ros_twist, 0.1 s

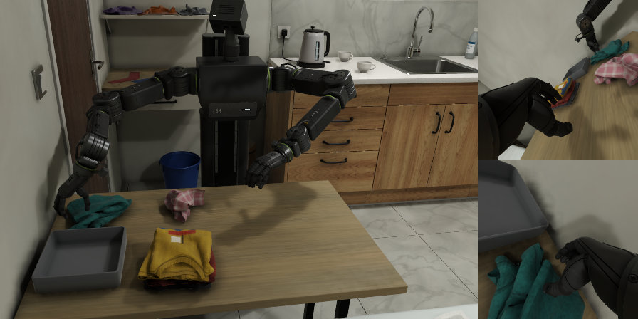R 584 -538 813, -4 8 -100, 40 -91 -9, 50, tips 13 9 105, 17 70 105, 3 72 105, -10 73 103, -22 71 93. L 605 -6 882, 23 -41 -88, -44 76 -47, 46, tips 12 -10 104, 18 -69 105, 4 -69 105, -11 -69 102, -23 -70 92. Base. Camera 1717 -257 1489, -89 16 -42, 17 99 2

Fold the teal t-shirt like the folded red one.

right_twist: {linear: {x: 0.003, y: 0.002, z: -0.020}, angular: {x: 0.08, y: 0.04, z: -0.06}}
right_gripper: {position: 0.052}
right_thumb: {thumb_x: 0.000, thumb_y: 0.000, thumb_z: 0.000}
right_index: {index_x: 0.000, index_y: 0.000, index_z: 0.000}
right_middle: {middle_x: 0.000, middle_y: 0.000, middle_z: 0.000}
right_ring: {ring_x: 0.000, ring_y: 0.000, ring_z: 0.000}
right_little: {little_x: 0.000, little_y: 0.000, little_z: 0.000}
left_twist: {linear: {x: 0.000, y: 0.000, z: 0.000}, angular: {x: 0.00, y: 0.00, z: 0.00}}
left_gripper: {position: 0.046}
left_thumb: {thumb_x: 0.000, thumb_y: 0.000, thumb_z: 0.000}
left_index: {index_x: 0.000, index_y: 0.000, index_z: 0.000}
left_middle: {middle_x: 0.000, middle_y: 0.000, middle_z: 0.000}
left_ring: {ring_x: 0.000, ring_y: 0.000, ring_z: 0.000}
left_little: {little_x: 0.000, little_y: 0.000, little_z: 0.000}
cmd_vel: {linear: {x: 0.000, y: 0.000}, angular: {z: 0.00}}
